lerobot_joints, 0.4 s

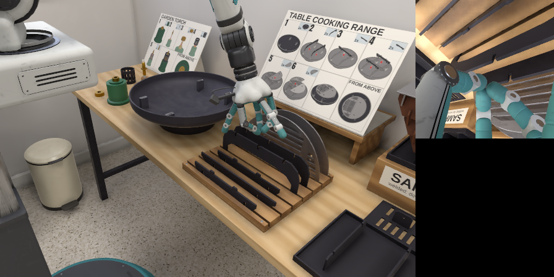R joints 18 45 111 -57 23 35, 536 -235 132, 8 -36 -93, 100 3 7, 4, tips 0 -10 141, 108 -35 133, 7 7 142, -7 7 142, -108 -35 133. Torso joints 837. Base. Camera -51 -716 568, 54 65 -53, 77 -63 1
{"j1.pos": 17.5, "j2.pos": 45.3, "j3.pos": 110.8, "j4.pos": -57.4, "j5.pos": 22.6, "j6.pos": 34.7, "grip.pos": 2, "thumb_x.pos": 0.0, "thumb_y.pos": -10.2, "thumb_z.pos": 140.9, "index_x.pos": 108.1, "index_y.pos": -35.1, "index_z.pos": 133.4, "middle_x.pos": 6.8, "middle_y.pos": 6.8, "middle_z.pos": 142.0, "ring_x.pos": -6.8, "ring_y.pos": 6.8, "ring_z.pos": 142.0, "little_x.pos": -108.0, "little_y.pos": -35.1, "little_z.pos": 133.4, "t1.pos": 837.1, "forward.pos": 0.0, "left.pos": 0.0, "turn_left.pos": 0.0}

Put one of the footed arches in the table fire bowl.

{"j1.pos": 17.6, "j2.pos": 48.4, "j3.pos": 109.5, "j4.pos": -59.9, "j5.pos": 21.4, "j6.pos": 37.4, "grip.pos": 14, "thumb_x.pos": 0.0, "thumb_y.pos": -19.0, "thumb_z.pos": 147.1, "index_x.pos": 113.0, "index_y.pos": -36.5, "index_z.pos": 129.4, "middle_x.pos": 10.8, "middle_y.pos": 15.5, "middle_z.pos": 146.9, "ring_x.pos": -10.8, "ring_y.pos": 15.5, "ring_z.pos": 146.9, "little_x.pos": -112.9, "little_y.pos": -36.5, "little_z.pos": 129.4, "t1.pos": 837.1, "forward.pos": 0.0, "left.pos": 0.0, "turn_left.pos": 0.0}
